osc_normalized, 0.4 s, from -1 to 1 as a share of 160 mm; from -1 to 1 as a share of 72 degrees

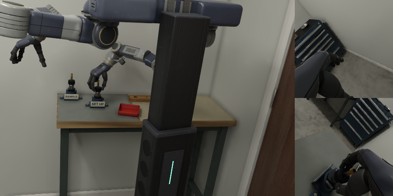R 559 37 101, 0 -1 -100, -10 100 0, 33, tips 16 23 124, 24 71 125, 7 72 125, -10 40 66, -21 39 59. L 361 400 314, 11 -9 -99, -65 -76 0, 96, tips 15 12 123, 21 -106 124, 4 -106 125, -13 -107 122, -28 -104 102. Base. Camera -956 568 704, 81 -45 -37, -44 -89 11

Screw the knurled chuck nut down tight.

[0.003, -0.001, 0.003, 0.005, -0.003, 0.144, 0.68, 0.007, 0.096, -0.024, -0.005, -0.046, -0.007, -0.003, -0.043, -0.013, 0.000, 0.000, -0.014, 0.001, -0.002, -0.008, 0.000, 0.003, -0.001, 0.000, 0.000, 0.000, -1.00, 0.000, 0.000, 0.000, 0.000, 0.000, 0.000, 0.000, 0.000, 0.000, 0.000, 0.000, 0.000, 0.000, 0.000, 0.000, 0.000, 0.000, 0.000]
